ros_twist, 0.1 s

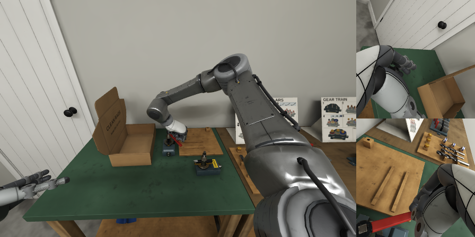R 614 -391 115, 24 -7 -97, -62 -78 -10, 0, tips 23 48 87, 18 54 133, 6 47 81, -11 43 71. L 519 90 257, 43 -86 -29, -77 -51 37, 104, tips 9 10 133, 25 -112 135, 6 -113 135, -11 -113 131. Base. Camera 130 -53 571, 72 -50 -48, -57 -82 0

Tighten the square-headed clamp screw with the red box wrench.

right_twist: {linear: {x: -0.014, y: 0.155, z: -0.004}, angular: {x: 0.00, y: 0.00, z: 0.00}}
right_gripper: {position: 0.000}
right_thumb: {thumb_x: 0.000, thumb_y: 0.000, thumb_z: 0.000}
right_index: {index_x: 0.000, index_y: 0.000, index_z: 0.000}
right_middle: {middle_x: 0.000, middle_y: 0.000, middle_z: 0.000}
right_ring: {ring_x: 0.000, ring_y: 0.000, ring_z: 0.000}
left_twist: {linear: {x: 0.000, y: 0.000, z: 0.000}, angular: {x: 0.00, y: 0.00, z: 0.00}}
left_gripper: {position: 0.104}
left_thumb: {thumb_x: 0.000, thumb_y: 0.000, thumb_z: 0.000}
left_index: {index_x: 0.000, index_y: 0.000, index_z: 0.000}
left_middle: {middle_x: 0.000, middle_y: 0.000, middle_z: 0.000}
left_ring: {ring_x: 0.000, ring_y: 0.000, ring_z: 0.000}
cmd_vel: {linear: {x: 0.000, y: 0.000}, angular: {z: 0.00}}
